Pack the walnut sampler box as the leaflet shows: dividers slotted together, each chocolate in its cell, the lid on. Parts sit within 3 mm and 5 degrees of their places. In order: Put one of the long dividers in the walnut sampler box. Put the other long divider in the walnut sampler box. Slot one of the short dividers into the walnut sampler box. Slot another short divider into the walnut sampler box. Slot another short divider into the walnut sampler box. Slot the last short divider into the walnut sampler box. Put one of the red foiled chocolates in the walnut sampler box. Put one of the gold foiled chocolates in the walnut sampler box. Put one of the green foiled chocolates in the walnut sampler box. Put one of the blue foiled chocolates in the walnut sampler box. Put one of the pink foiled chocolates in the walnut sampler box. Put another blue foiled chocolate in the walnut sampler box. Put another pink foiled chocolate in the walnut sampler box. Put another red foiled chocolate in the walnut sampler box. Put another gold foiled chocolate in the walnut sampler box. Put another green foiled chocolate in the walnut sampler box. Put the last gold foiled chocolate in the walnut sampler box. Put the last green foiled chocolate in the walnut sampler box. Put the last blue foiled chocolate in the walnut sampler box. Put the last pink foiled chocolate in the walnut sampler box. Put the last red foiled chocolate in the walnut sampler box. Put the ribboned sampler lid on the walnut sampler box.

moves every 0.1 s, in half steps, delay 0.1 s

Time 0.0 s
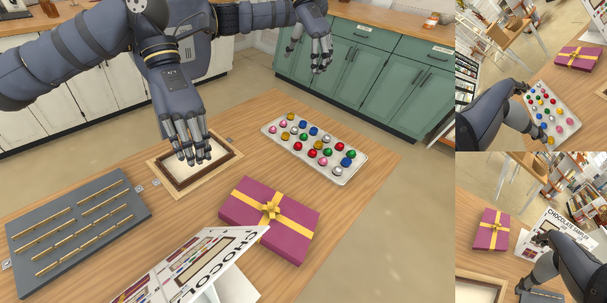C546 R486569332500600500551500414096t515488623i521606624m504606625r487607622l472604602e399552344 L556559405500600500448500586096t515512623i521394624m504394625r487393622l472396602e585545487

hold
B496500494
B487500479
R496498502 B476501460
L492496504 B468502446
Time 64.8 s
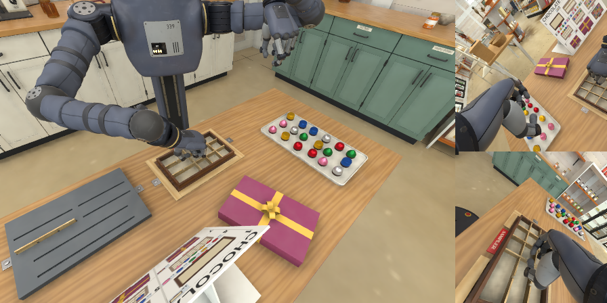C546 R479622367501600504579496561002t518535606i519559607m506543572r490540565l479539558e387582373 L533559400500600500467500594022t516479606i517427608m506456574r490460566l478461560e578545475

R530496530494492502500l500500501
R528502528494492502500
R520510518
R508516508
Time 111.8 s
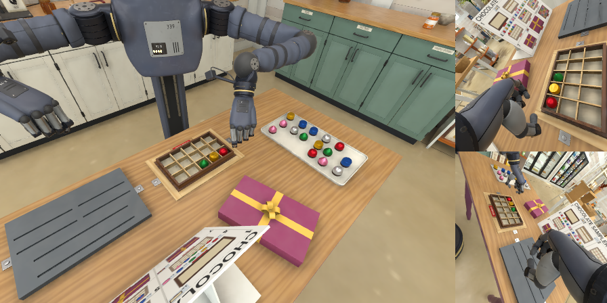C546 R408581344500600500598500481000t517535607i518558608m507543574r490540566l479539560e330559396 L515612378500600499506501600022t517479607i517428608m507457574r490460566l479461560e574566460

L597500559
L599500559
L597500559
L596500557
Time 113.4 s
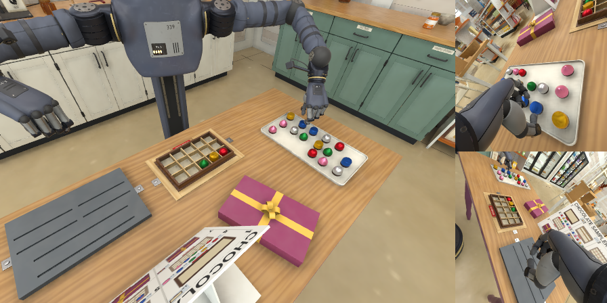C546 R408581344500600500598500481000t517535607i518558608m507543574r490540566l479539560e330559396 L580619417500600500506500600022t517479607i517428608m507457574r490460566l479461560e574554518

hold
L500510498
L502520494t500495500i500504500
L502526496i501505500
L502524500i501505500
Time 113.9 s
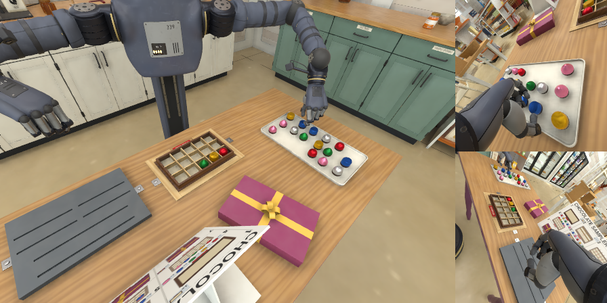C546 R408581344500600500598500481000t517535607i518558608m507543574r490540566l479539560e330559396 L580621416500600500506500600021t517478607i517429608m507457574r490460566l479461560e574555517

L500514500t501498499i501505500
Li500505500
Lt500502500i500501500
Lt500499499i500502498m500500499r500500499l500500499
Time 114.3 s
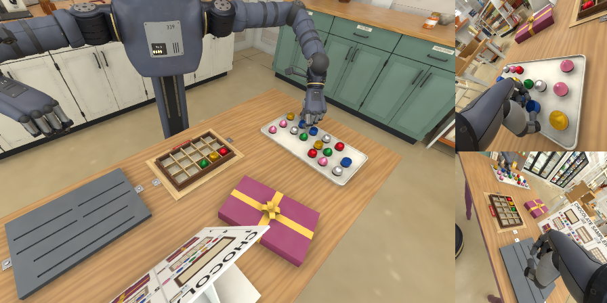C546 R408581344500600500598500481000t517535607i518558608m507543574r490540566l479539560e330559396 L580625416500600500506500600014t517475606i518435608m507457574r490460566l479461560e575555516

Lm500500497r500500497l501500497
Lt500497499i500504499
Lm500500497r500500497l501500497
Lm500500497r500500497l500500498
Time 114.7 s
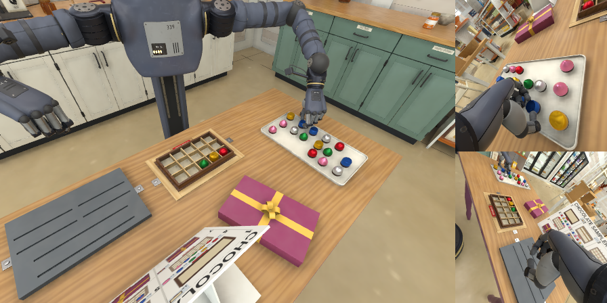C546 R408581344500600500598500481000t517535607i518558608m507543574r490540566l479539560e330559396 L580625416500600500506500600014t517474606i517435607m507456572r490460563l479461557e575555516

L500498500m500500497l500499498
L500484500m500500497r499499498
L500468500
L494454496
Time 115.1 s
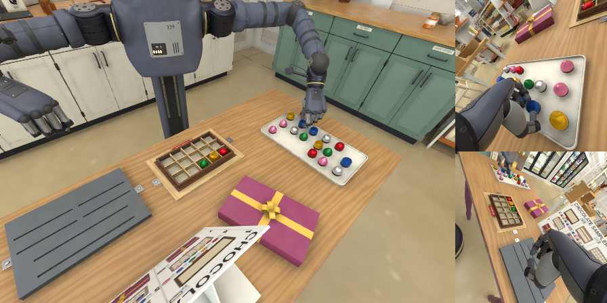C546 R408581344500600500598500481000t517535607i518558608m507543574r490540566l479539560e330559396 L580623416500600500506500600013t517474607i517435608m507456568r490460561l479460555e575555516

L482446490i501504498r500499499l500499499
L460448476
L438454461
L420474449
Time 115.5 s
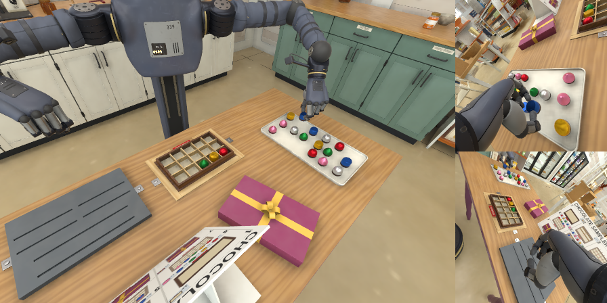C546 R408581344500600500598500481000t517535607i518558608m507543574r490540566l479539560e330559396 L576613414500600500506500600013t517474607i518435608m507456567r490459559l478459554e575555516

L410492445
L406500443e517516430
L406500443e515512420
L408498443
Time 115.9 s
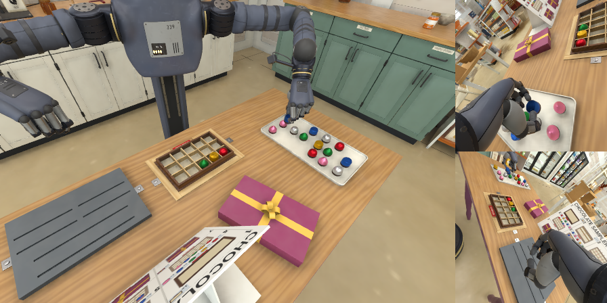C546 R408581344500600500598500481000t517535607i518558608m507543574r490540566l479539560e330559396 L558610402500600500506500600013t517474607i518435608m507456567r490459559l478459554e578558504

L408500443
L406500443
L406500445
L408500445e483512392
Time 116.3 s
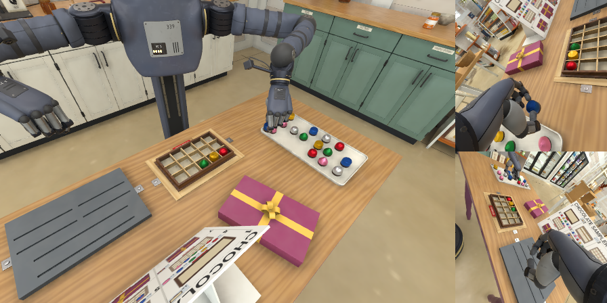C546 R408581344500600500598500481000t517535607i518558608m507543574r490540566l479539560e330559396 L538610390500600500506500600013t517474607i518435608m507456567r490459559l478459554e579562485

L408500443
L408500443
L406500445
L408498445
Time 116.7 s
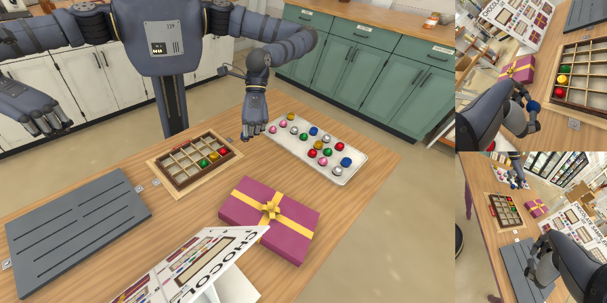C546 R408581344500600500598500481000t517535607i518558608m507543574r490540566l479539560e330559396 L518610378500600500506500600013t517474607i518435608m507456567r490459559l478459554e575565462

L408498443e447502400
L408500443
L408502445
L414512449
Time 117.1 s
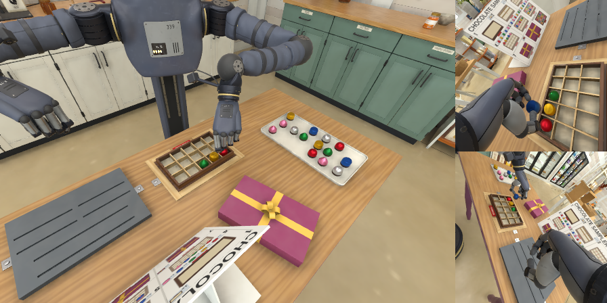C546 R408581344500600500598500481000t517535607i518558608m507543574r490540566l479539560e330559396 L498610366500600500506500600013t517474607i518435608m507456567r490459559l478459554e563566441

L422524453
L444530466
L468530482
L488520494e492504494
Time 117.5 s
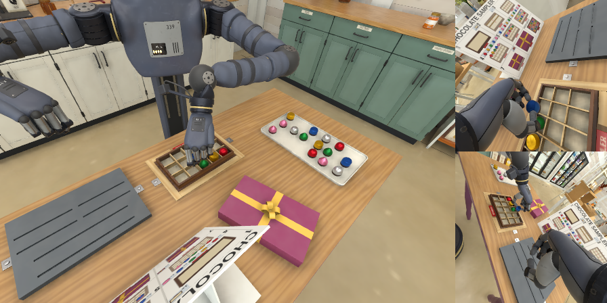C546 R408581344500600500598500481000t517535607i518558608m507543574r490540566l479539560e330559396 L482614356500600500506500600013t518474607i518435608m507456567r490459559l478459554e550570427

hold
hold
hold
L500500500
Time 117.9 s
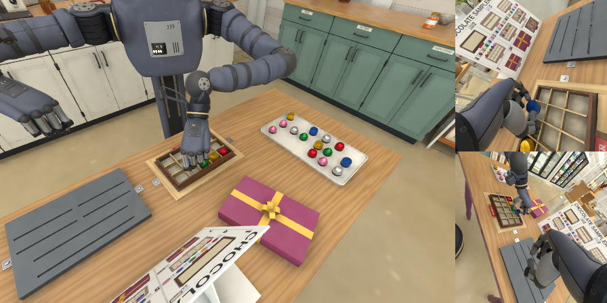C546 R408581344500600500598500481000t517535607i518558608m507543574r490540566l479539560e330559396 L480616355500600500506500600013t518474607i518435608m507456567r490459559l478459554e549570426

hold
hold
L500514502
L502530502500502500500
L502536500
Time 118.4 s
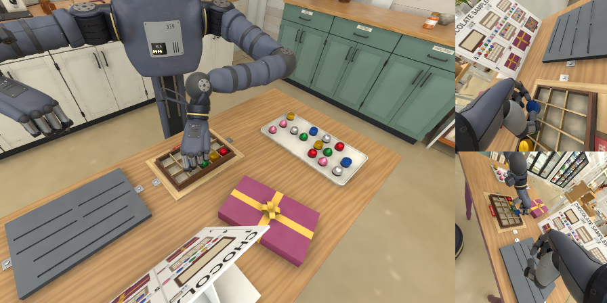C546 R408581344500600500598500481000t517535607i518558608m507543574r490540566l479539560e330559396 L480619355500600500506500600013t518474607i518435608m507456567r490459559l478459554e549571426

L502530500i500503499
L500518500t500499500i500501500
Lt500501500i500499500
Lt500503500i500498500
